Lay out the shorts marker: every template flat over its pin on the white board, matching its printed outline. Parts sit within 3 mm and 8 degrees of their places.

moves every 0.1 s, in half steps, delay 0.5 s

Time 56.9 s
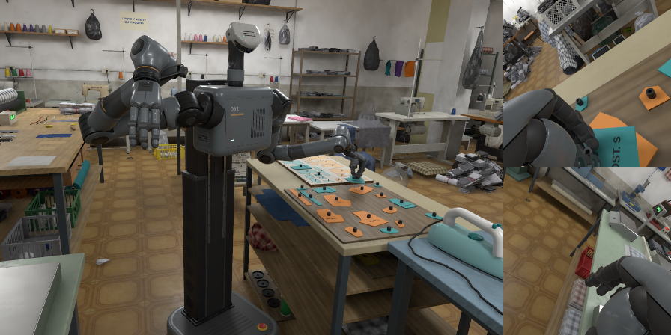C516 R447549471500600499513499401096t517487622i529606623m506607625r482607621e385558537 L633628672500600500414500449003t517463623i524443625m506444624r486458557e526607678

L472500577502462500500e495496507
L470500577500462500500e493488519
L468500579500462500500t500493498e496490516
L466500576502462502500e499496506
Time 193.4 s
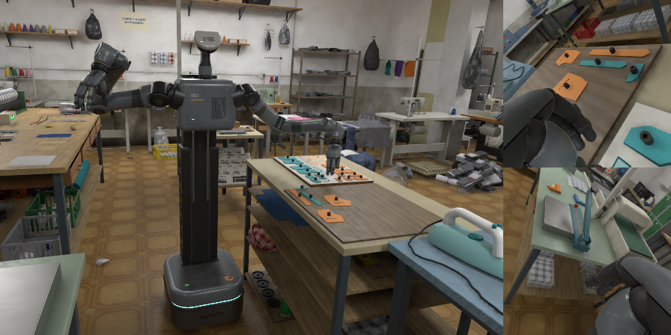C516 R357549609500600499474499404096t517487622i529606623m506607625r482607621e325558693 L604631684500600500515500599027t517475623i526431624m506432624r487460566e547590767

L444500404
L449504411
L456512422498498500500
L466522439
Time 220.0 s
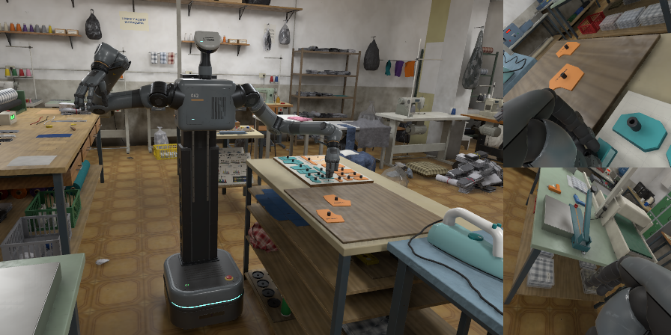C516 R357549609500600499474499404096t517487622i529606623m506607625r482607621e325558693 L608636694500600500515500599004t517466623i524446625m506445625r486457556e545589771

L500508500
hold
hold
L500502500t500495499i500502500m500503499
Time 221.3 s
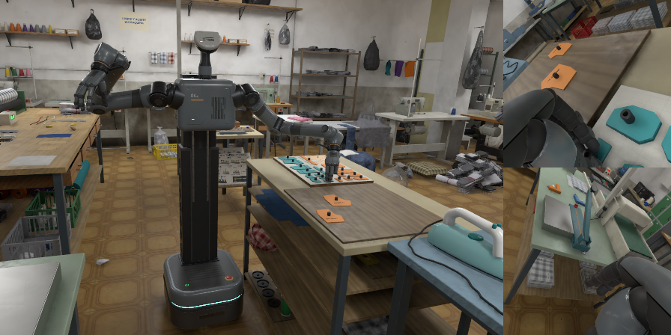C516 R357549609500600499474499404096t517487622i529606623m506607625r482607621e326558693 L608640694500600500516500599007t516468624i524445625m506443625r486457556e544590770

L491462457500494500500r500501505
L486474434500494500500m500501500r500501505
L481488411500492500500
L481496397500492500500
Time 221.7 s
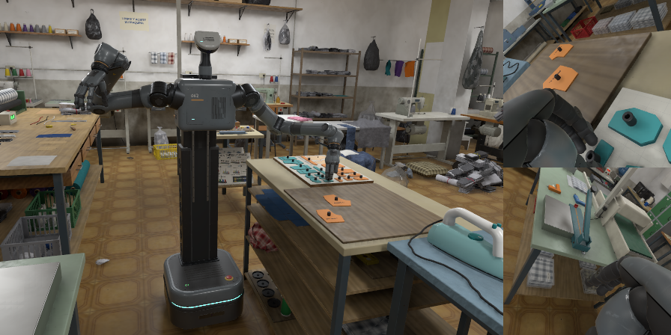C516 R357549609500600499474499404096t517487622i529606623m506607625r482607621e325558693 L608636693500600500515500599026t516475624i525432625m506432625r487458560e545589771

L480500392500492500500
L478500392500492500500
L478500392500492500500
L478498392498492498500
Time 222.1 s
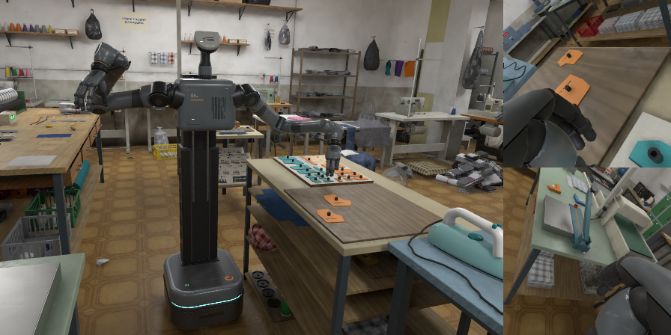C516 R357549609500600499474499404096t517487622i529606623m506607625r482607621e325558693 L605630680500600500510500599028t516476624i526431625m506431625r487460566e549589766

L478498390498490498500
L478500390498490500500
L478500392500492500500
L478500392500492500500
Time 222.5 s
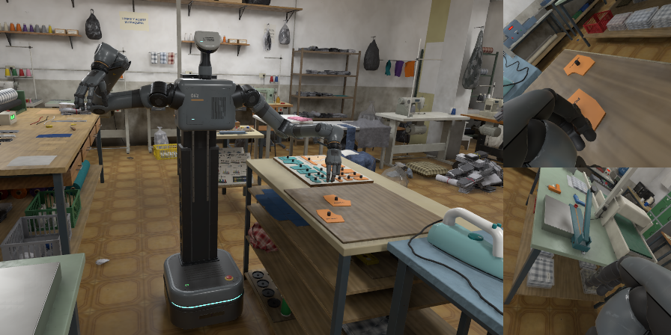C516 R357549609500600499474499404096t517487622i529606623m506607625r482607621e325558693 L600631656499600501504499600028t516476624i526431625m506432625r487460566e555591753

L478500392498492500500
L478500392498492498500
L476500392498492498500
L476500392498492500500
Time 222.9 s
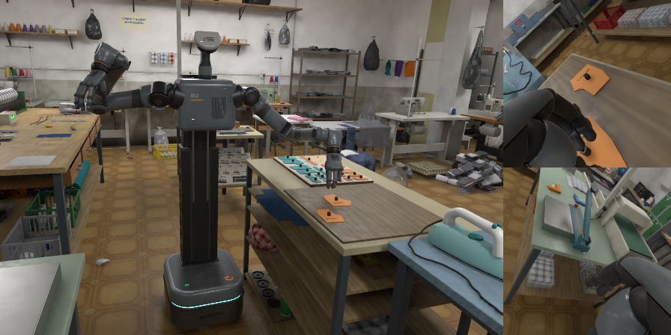C516 R357549609500600499474499404096t517487622i529606623m506607625r482607621e325558693 L596630633500600501498499600028t516476624i526431625m506432625r487460566e558593735

L479506400500492500500
L481514413500492500500
L485524431498492500500
L490530452498492500500
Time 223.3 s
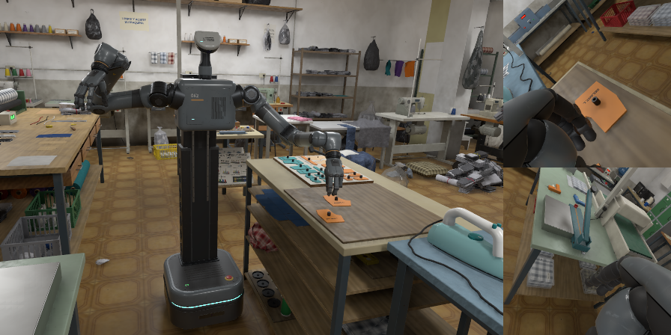C516 R357549609500600499474499404096t517487622i529606623m506607625r482607621e326558693 L591630610500600500491500600028t516476624i526431625m506432625r487460566e557593715

L493530473500494500500
L498524486500496498500
L499514494
hold
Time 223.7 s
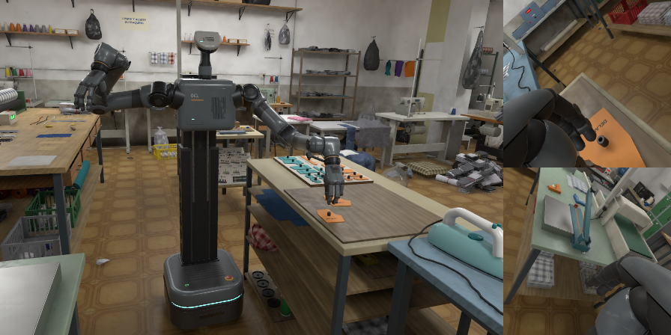C516 R357549608500600499474499404096t517487622i529606623m506607625r482607621e325558693 L588633590500600500485500599028t516476624i526431625m506432625r487460566e553590697

hold
hold
L500510498t501494500i500505500m500505500
L502520496
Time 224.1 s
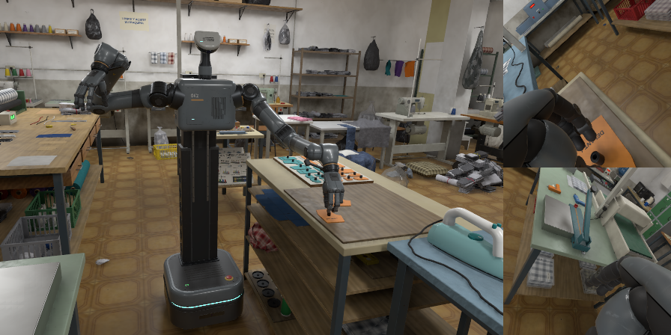C516 R357549609500600499474499404096t517487622i529606623m506607625r482607621e325558693 L587638586500600501482499598028t516476624i526431625m506432625r487460566e550589692

L500522498i500505500m500505500
L500516498t500495500i500505500m500505500
L500508500t500495500i500505500m500505500
Lt500495500i500505500m500505500
Lt500495500i500505500m500505500
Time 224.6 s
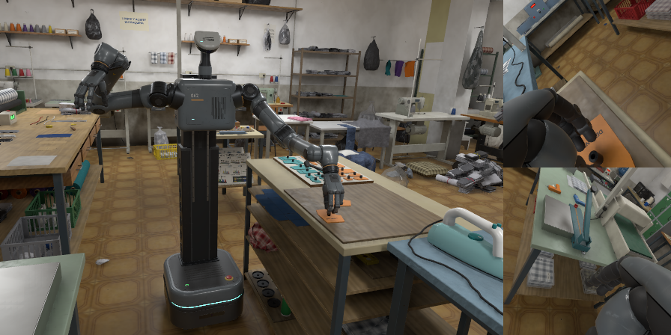C516 R357549609500600499474499404096t517487622i529606623m506607625r482607621e325558693 L587640586500600500482500598021t517472624i525434625m506435625r487460566e550589692

Lt500495500i500505500m500505500
Lt500499500i499505500m500501500
Lt500496499i500501499m500502499
Lt500492497i500502498m500503498r500500499
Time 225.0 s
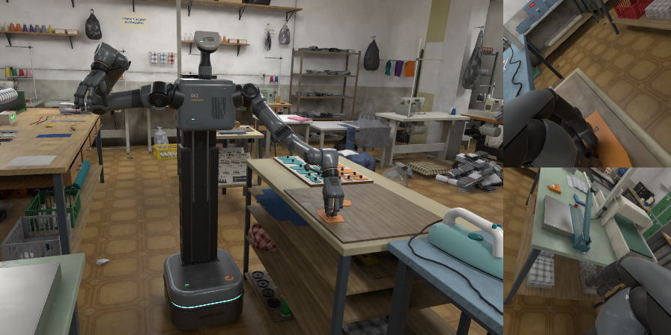C516 R357549609500600499474499404096t517487622i529606623m506607625r482607621e325558693 L587642586500600500482500598009t517466624i525440625m506441625r487460566e549590691

L500500500t501489496i500503498m500505498r500500497
L500490500t501492497m500504498
L500476502t501493498i500505499r500500497
L501460508500496500500r500500497
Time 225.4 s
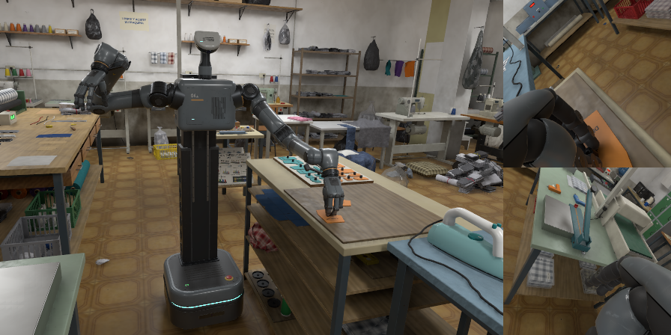C516 R357549609500600499474499404096t517487622i529606623m506607625r482607621e325558693 L587642586500600500482500598006t517465624i524443625m506443625r487460566e549590691

L504452517500492500500
L507456537500486500500t501492498r500500497
L512466560500482502500
L517478585500478502500r500500497
